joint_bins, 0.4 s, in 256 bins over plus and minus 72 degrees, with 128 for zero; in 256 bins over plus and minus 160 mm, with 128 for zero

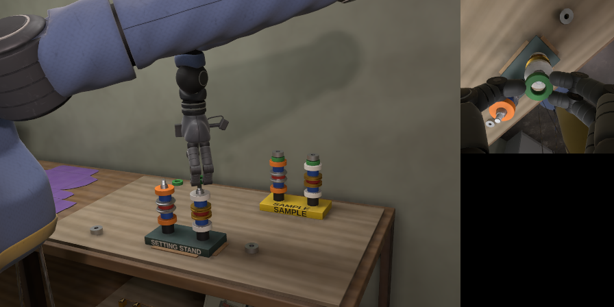R joints 115 53 -120 135 -73 4 -48, 545 -282 196, -1 0 -100, -81 -59 0, 29, tips 0 -27 158, 15 25 160, -15 26 160. Torso joints 788. Base. Camera -484 -818 612, 88 38 -29, 38 -92 -5

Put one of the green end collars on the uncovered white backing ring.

124 128 127 127 129 124 127 25 128 125 129 128 130 128 128 130 129 128 128 128 128
